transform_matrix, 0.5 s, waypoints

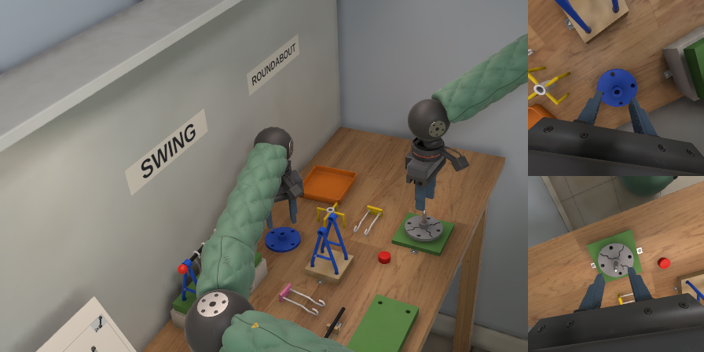R 545 -409 108, 0 0 -100, 1 100 0, 42. L 830 -233 63, 0 0 -100, 64 77 0, 48. Base. Camera 115 689 980, 52 -64 -56, -81 -58 -10
right matrix: -1.000 0.008 -0.004 0.545 0.008 1.000 0.001 -0.409 0.004 0.001 -1.000 0.108; gripper: 0.042
left matrix: -0.770 0.637 0.000 0.830 0.637 0.770 0.000 -0.233 0.000 0.000 -1.000 0.063; gripper: 0.048
base: 0.000 0.000 0.000

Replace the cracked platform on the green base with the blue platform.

right matrix: -1.000 0.008 -0.003 0.545 0.008 1.000 0.001 -0.411 0.003 0.001 -1.000 0.050
left matrix: -0.770 0.637 0.000 0.831 0.637 0.770 0.001 -0.231 0.001 0.000 -1.000 0.026
